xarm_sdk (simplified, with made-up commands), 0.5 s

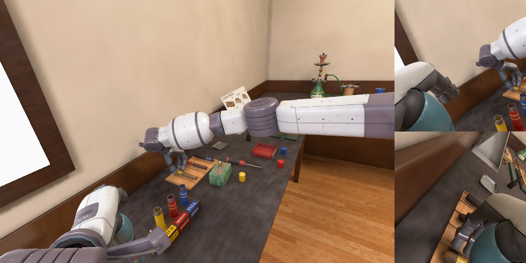R 943 -203 39, -8 0 -100, 5 -100 0, 24, tips 21 36 153, 34 81 155, 9 81 154. L 647 229 264, 27 -37 -89, -86 32 -40, 119, tips 22 14 152, 30 -130 154, 6 -130 154. Base. Camera 327 346 592, 59 -70 -40, -79 -61 -10
right.set_servo_cartesian([942.8, -202.5, 38.5, -179.9, 4.6, 2.9])
right.set_gripper_position(174)
right.move_thumb(20.9, 35.9, 153.3)
right.move_index(33.7, 80.6, 154.6)
right.move_middle(8.8, 80.6, 154.1)
left.set_servo_cartesian([647.0, 229.0, 264.3, -155.7, -13.4, -116.7])
left.set_gripper_position(850)
left.move_thumb(21.5, 13.6, 151.9)
left.move_index(29.9, -129.6, 153.6)
left.move_middle(5.8, -130.2, 154.5)
base.move(0.0, 0.0, 0.0)

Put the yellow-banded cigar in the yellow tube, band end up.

right.set_servo_cartesian([944.1, -216.4, 30.9, -180.0, 4.3, 2.9])
right.set_gripper_position(177)
right.move_thumb(21.0, 35.6, 153.4)
right.move_index(33.8, 81.1, 154.7)
right.move_middle(8.8, 80.8, 154.2)
left.set_servo_cartesian([646.7, 228.5, 264.4, -155.6, -13.4, -116.7])
base.move(0.0, -0.1, 0.0)
